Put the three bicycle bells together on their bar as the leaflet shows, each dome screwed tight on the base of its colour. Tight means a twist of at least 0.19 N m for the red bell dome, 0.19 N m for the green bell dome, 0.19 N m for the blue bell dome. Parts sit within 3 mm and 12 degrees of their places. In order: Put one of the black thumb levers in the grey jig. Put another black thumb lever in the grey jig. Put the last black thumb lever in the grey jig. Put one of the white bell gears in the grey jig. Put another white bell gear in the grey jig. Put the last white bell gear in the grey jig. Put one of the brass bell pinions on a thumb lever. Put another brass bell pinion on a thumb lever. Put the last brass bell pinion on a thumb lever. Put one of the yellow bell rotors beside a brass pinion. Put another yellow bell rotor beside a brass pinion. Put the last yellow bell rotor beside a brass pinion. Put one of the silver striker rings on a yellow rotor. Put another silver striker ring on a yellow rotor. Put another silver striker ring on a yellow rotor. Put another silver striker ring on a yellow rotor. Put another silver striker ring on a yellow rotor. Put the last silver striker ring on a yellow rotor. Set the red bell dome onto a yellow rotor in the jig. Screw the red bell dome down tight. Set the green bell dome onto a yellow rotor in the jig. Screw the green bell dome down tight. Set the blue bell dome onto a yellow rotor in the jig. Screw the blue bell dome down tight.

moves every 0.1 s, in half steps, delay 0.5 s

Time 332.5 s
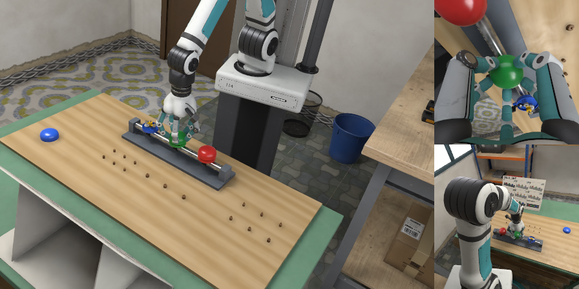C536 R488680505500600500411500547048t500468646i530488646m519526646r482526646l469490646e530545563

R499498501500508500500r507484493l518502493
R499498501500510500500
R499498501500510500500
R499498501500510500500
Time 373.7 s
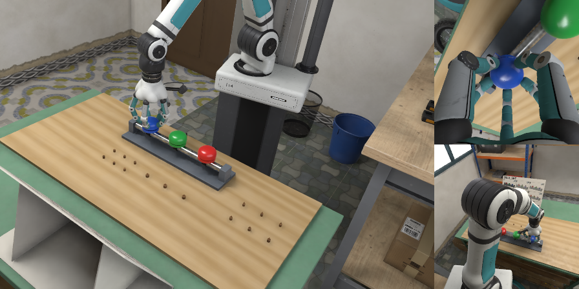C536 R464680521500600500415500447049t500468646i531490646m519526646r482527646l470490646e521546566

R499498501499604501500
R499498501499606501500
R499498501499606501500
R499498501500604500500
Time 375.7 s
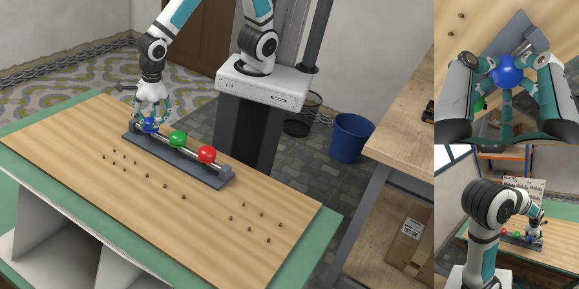C536 R464680521500600500567500574049t500468647i531490646m519526646r481527646l470490646e521546566

R501500501500430500500t500496500i503498500m502503500r498503500l497499500
R500500503500408500500t500493500i505497500m504505500r496504500l494499500
R499498501500396500500t500495500m503504500r497503500l494499500
R500498500500394500500i502499500l497500500
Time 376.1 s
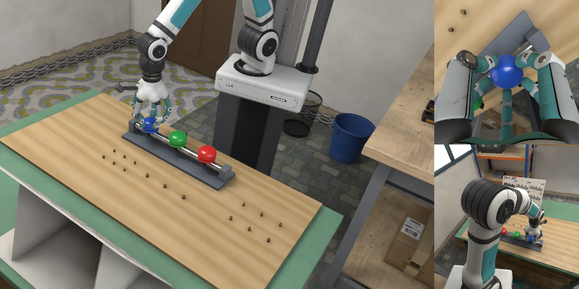C536 R464680521500600500558500582052t500466647i533490646m520528646r480529647l468489647e521546567

R501498501500394500500r499500500l499500500
R501498501500394500500
R500498503500394500500
R499498501500394500500m500499500
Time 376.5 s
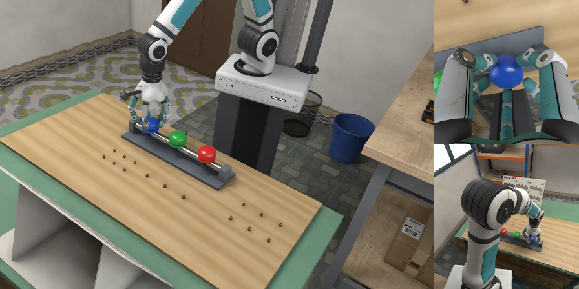C536 R464680521500600500499500600062t500460647i537488646m523532646r478532647l463488647e521546566

R499500501500394500500
R501500501500394500500
R501498501500396500500
R501498501500396500500
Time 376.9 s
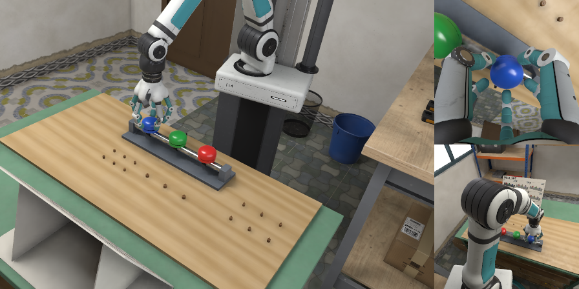C536 R464680521500600500428500570064t500460647i538488646m523532646r477532647l462488647e521546566

R499498501500394500500
R500498503500394500500
R500498503500394500500
R501500501500394500500
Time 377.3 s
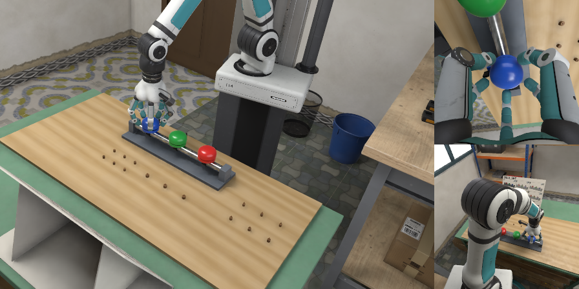C536 R464680521500600500400500499063t500460647i538488646m524532646r477532647l462488647e521546566

R500500500500394500500
R500498500500394500500
R501498501500400500500
R501498501500418500500
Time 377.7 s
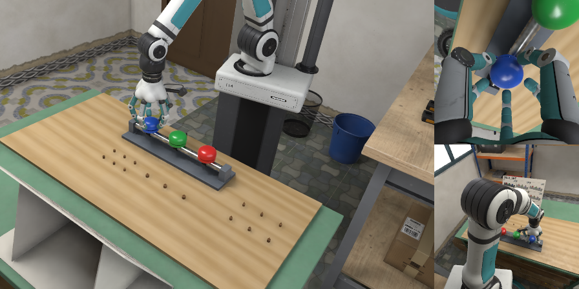C536 R464680521500600500430500429063t500460647i538488646m524532646r477532647l462488647e521546567

R500498503500440500500
R499498501500468500500
hold
hold
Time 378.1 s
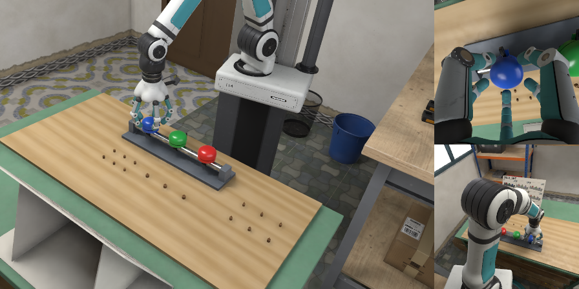C536 R464680521500600500499500400063t500460647i538488646m524532646r477532647l462488647e521546567

Rt500501500r501499500l501500500
R501500501500504500500t500505500i497501500m498498500r503497500l504501500
R501500501500508500500t500506500i496502500m497497500r503496500l505502500
R501500501500518500500t500506500i496502500m497497500r503496500l505502500
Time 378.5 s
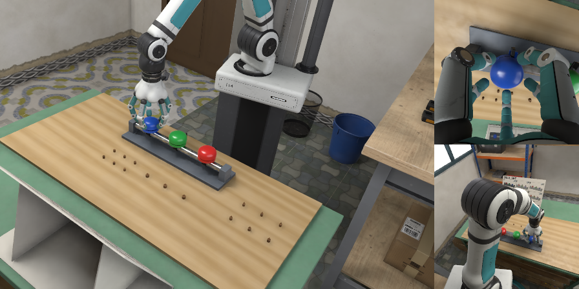C536 R464680521500600500527500404063t500460647i538488646m524532646r477532647l462488647e521546567

R500500503500528500500t500505500i496502500m497497500r503495500l505502500
R500500503500544500500t500501499i495501500m497496500l505501500
R501500501500564500500i495501500r500499500l501500500
R501500501500584500500t500507498i494502498m497495498r504494497l507501497
R501500501500598500500t500512496i488504495m493490495r508488494l514504494
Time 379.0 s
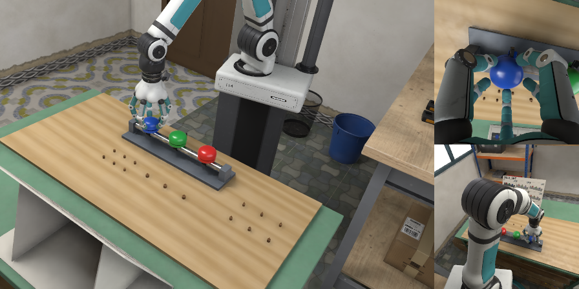C536 R464680521500600500521500402055t500465647i534489646m521529646r480528647l466489647e521546566

R500500503500604500500t500516494i483507492m489486492r512483491l520506491
R501500501500606500500l520505491
R500500500500606500500t500514495l519504492
R500500500500604500500
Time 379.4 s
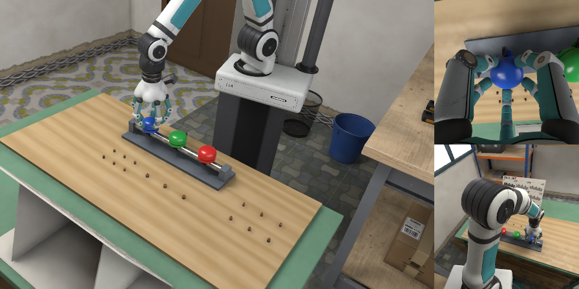C536 R464680521500600500476500403051t500466647i532489647m520527647r481527647l467490647e521546566

R500500500499604501500
R500500500499606501500
R500500500499606499500
R499500501499602499500
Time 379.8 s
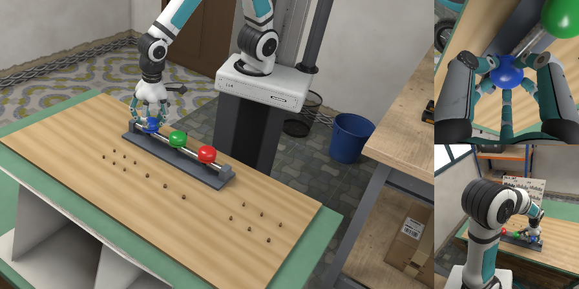C536 R464680521500600500415500448049t500468646i531490646m519527646r482526646l469491646e521547566

R499500501499584501500
R500500500500562503500
R500500500500542500500
R500500500500530500500
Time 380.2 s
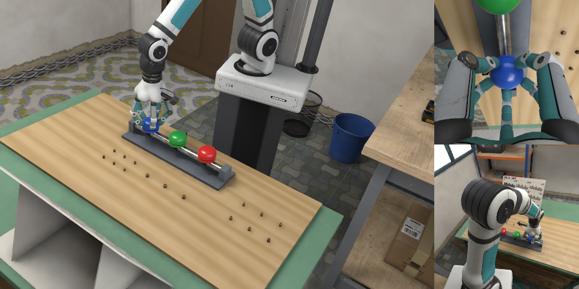C536 R464680521500600500403500523049t500468646i531490646m519527646r481526646l469491646e521547566

R499500501500524500500
R499500501500524500500
R499500501500524500500
R501500501499522501500
